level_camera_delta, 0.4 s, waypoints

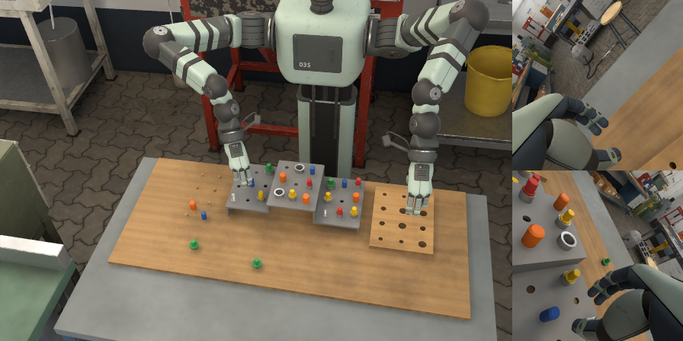R -117 1133 1095, 0 100 0, 23 0 -97, 30, tips 14 18 105, 20 60 105, 5 60 105, -8 34 55. L 304 1050 895, -1 100 0, 14 0 99, 26, tips 12 -19 104, 20 -58 105, 5 -59 105, -8 -34 55. Base. Camera 2103, -5 71 70, 100 7 0

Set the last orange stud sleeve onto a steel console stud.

R350546488500540500501t499500500i500500500m500500500r500500500 L500500501500500500501t500500500i500499500m500501500r500500500 B500500500
